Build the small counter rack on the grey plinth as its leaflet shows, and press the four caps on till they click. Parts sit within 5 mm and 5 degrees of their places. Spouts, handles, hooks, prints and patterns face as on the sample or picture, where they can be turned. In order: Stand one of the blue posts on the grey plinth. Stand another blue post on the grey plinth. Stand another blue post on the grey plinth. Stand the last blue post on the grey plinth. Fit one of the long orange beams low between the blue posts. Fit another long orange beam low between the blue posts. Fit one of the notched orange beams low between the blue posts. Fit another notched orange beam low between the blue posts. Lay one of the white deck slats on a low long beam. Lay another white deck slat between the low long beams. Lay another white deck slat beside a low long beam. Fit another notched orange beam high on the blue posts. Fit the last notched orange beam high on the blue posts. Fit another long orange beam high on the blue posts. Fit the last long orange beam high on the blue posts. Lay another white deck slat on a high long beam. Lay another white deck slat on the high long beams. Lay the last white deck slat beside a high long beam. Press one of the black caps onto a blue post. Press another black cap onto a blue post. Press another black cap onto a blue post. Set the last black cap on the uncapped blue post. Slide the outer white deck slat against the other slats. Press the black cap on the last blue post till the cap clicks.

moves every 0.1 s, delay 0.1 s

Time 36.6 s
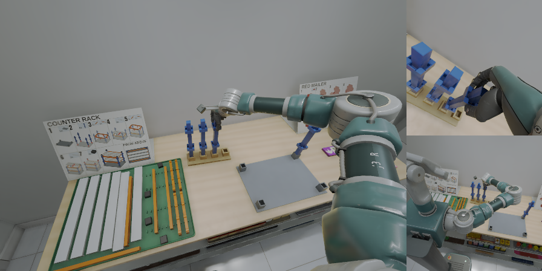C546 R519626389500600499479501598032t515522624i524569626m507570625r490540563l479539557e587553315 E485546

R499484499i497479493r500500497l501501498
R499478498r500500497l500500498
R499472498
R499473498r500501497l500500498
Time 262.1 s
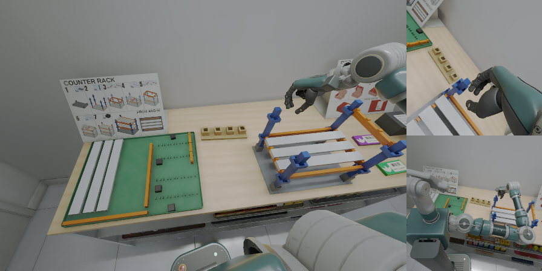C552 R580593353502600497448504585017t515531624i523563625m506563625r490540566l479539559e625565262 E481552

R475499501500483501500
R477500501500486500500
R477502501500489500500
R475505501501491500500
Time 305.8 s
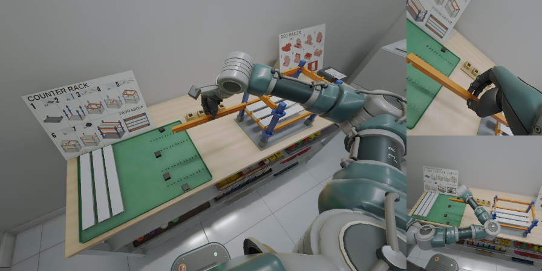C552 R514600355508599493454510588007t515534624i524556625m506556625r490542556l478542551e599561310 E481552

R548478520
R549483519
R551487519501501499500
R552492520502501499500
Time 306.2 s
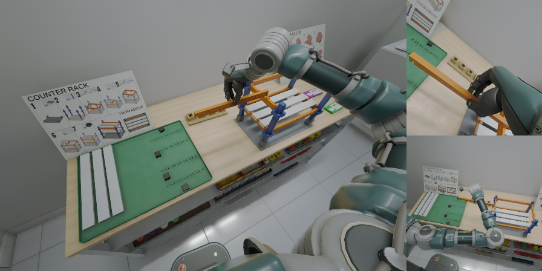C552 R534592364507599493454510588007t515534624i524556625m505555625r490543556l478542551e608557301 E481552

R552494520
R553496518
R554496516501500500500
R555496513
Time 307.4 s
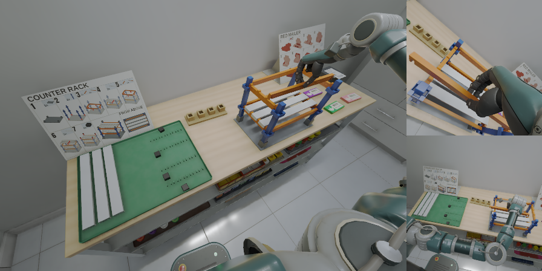C552 R601587383507600496455506589007t515534624i524556625m505555625r490543556l478542551e618553284 E481552

R529501503501500499500
R515506501
R506509499
R501506498
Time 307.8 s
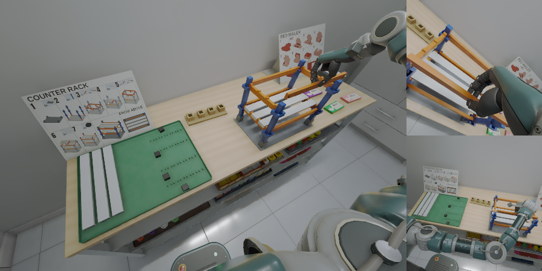C552 R614589385508600498455506589007t515533624i523555625m507555625r490543556l478542551e618553285 E481552

hold
hold
hold
hold
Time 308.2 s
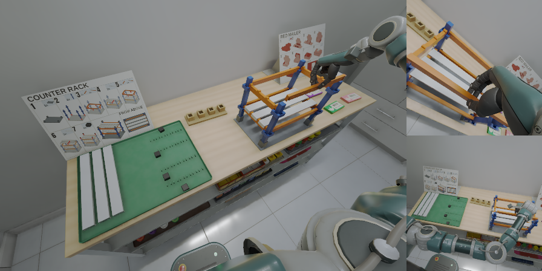C552 R615590385508600498455506589007t515533624i523555625m507555625r490543556l478542551e618553285 E481552

R498499498
R497498498
hold
hold
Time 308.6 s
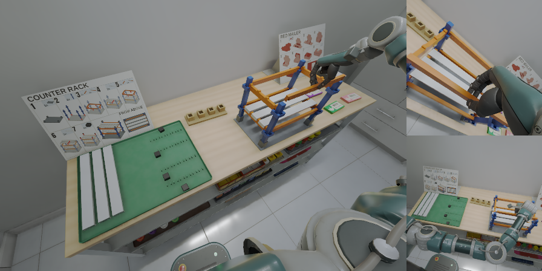C552 R614590385508600498455506589007t515533624i523555625m507555625r490543556l478542551e618553285 E481552

hold
R498498499498499498500
R497499500496498497500
R497502500497499497500
R498505499499500498500
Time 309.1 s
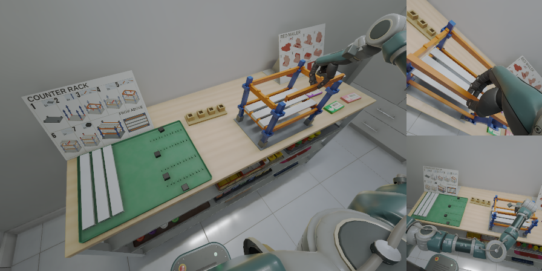C552 R614591385511599494454510588007t515533624i523555625m507555625r490543556l478542551e616554288 E481552

R499506496
R498505496
R498505497
R498507499500500501500
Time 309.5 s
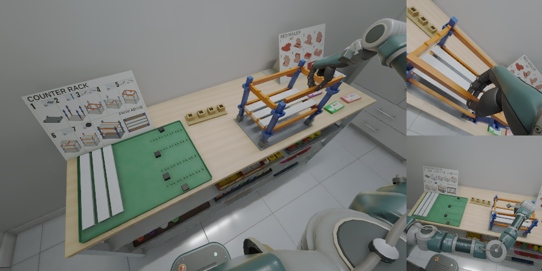C552 R614594385512599494454511588007t515533624i523555625m507555625r490543556l478542551e617554287 E481552

R499509499499500502500
R500511499499500502500
R500512499t502519494i498492497m499489493
R500512499500500501500
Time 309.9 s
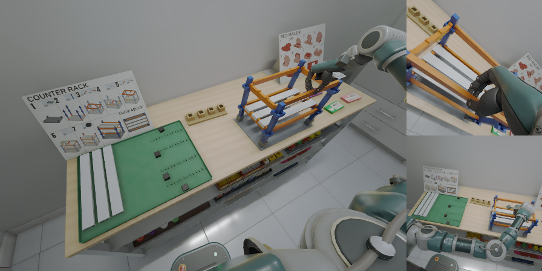C552 R614599385510599493454511588007t515533624i523555625m507555625r490543556l478542551e617555287 E481552

R499510498e499500503
R499510498e500500503
R499509498e500500503
R499508498
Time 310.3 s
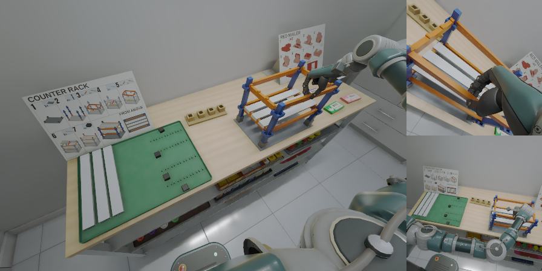C552 R614603385509599493454510588007t515533624i523555625m507554624r490543556l478542551e617555287 E481552

R499510498
R500511499
hold
Rt502521492m498493497
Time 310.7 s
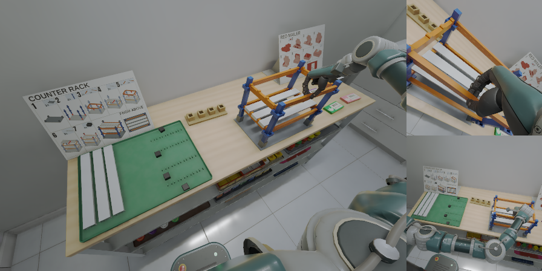C552 R614603386508599494454509588006t515533624i523555625m507554623r490543556l478542551e617555288 E481552

hold
hold
R499504498
R499499498
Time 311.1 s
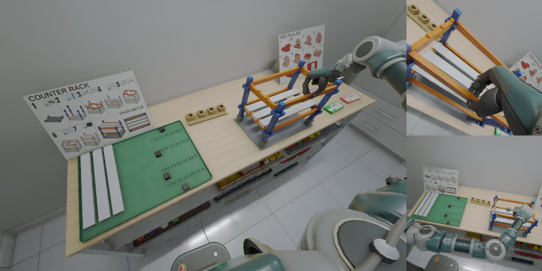C552 R614603386508599494454510588007t515534624i523556625m506555624r490543556l478542551e617555288 E481552

R499495499
R499492498
hold
hold
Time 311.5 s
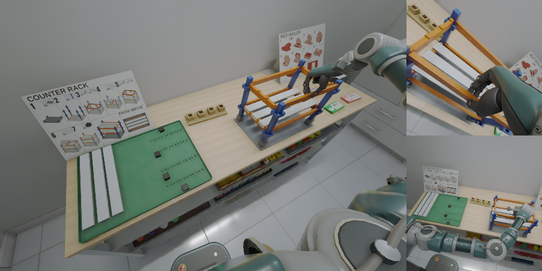C552 R614601385509599492454511588007t515534624i523556625m506556625r490543556l478542551e617554287 E481552

hold
hold
R500498498501497501500t502519493i499490496m500490495
R500499498502495503500
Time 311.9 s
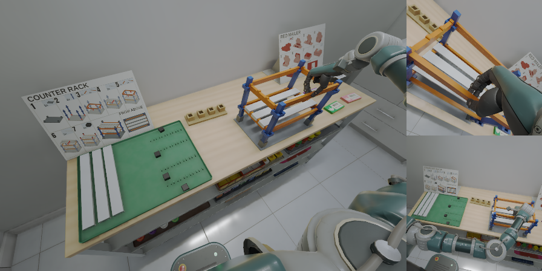C552 R614601385509599493454510588007t515534624i523556625m506556625r490543556l478542551e617554287 E481552

R500500498
R500502498
R499505498
R499508498
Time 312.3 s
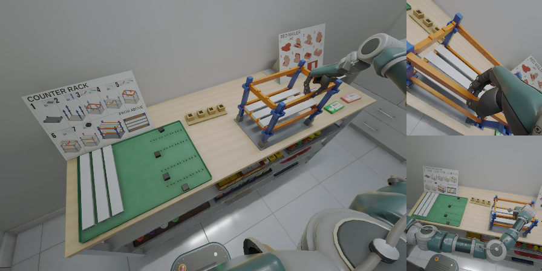C552 R614602385506600495450508586007t515534624i524556625m507556625r490543556l478542551e617555287 E481552

R499508498
R499510498
R499510499
hold
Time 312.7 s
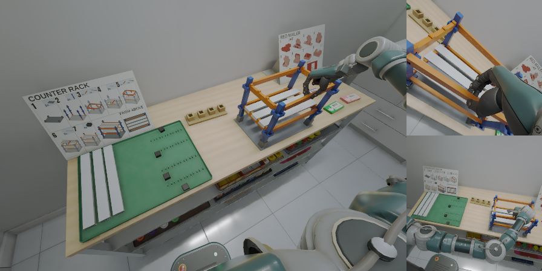C552 R615603386506600496450507586006t515534624i524555625m507555624r490543556l478542551e617555288 E481552

hold
R500504498
R500498498499499499500
R499494498t503520493i498492497
R498492498
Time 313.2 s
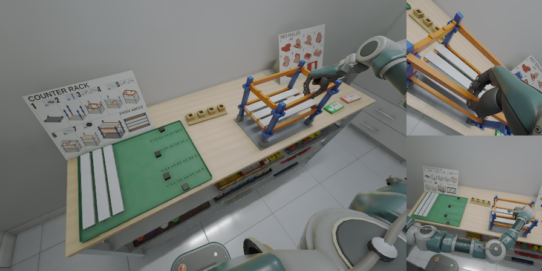C552 R615602385507600495449508586007t515534624i524555625m507555624r490543556l478542551e617555287 E481552

R498492497
hold
hold
R499498499
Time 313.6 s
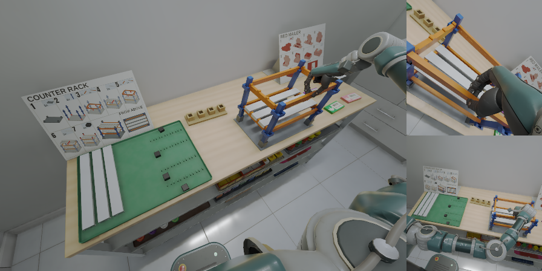C552 R614601385507600495449508586007t516534624i524556625m507555625r490543556l478542551e617554287 E481552

hold
R499499499500501500500
R499500499501502500500
R499501498
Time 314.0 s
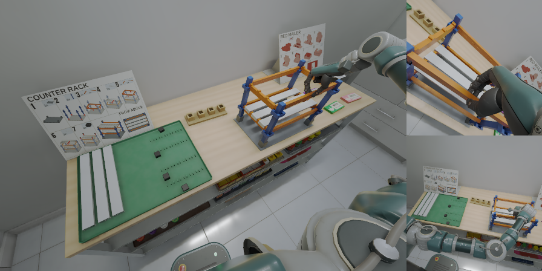C552 R614601385507600495450508586007t516534624i524556625m507555625r490543556l478542551e617554287 E481552

R499503498
R499505498
R499507498
R499508498
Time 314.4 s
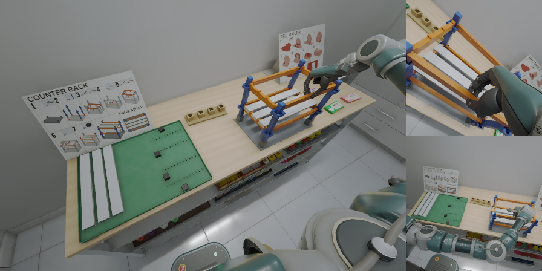C552 R614602385507600495451507587007t516534624i524556625m507555625r490543556l478542551e617555286 E481552

R499507498t503519493m498489494
R499504498
hold
hold
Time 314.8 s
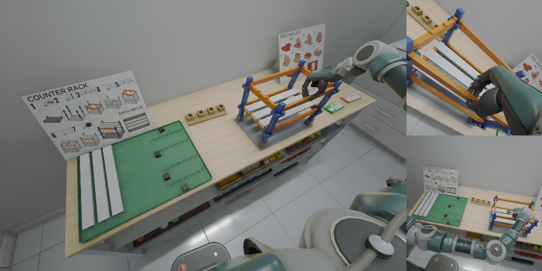C552 R614606385507600496451507587007t516534624i524556625m507555624r490543556l478542551e617555286 E481552

Rt502515495i498493497m499492496
Rt501505499i499498499m500497499
Rt500499500i500501500m500501500
Rt500499500m500501500
Rt500498500i500502500m500502500
Rt500498500i500502500m500502500
Rt500495500i500507500m500507500r500499501l500499501
Rt500494500i500508500m500509500r500499502l500499504
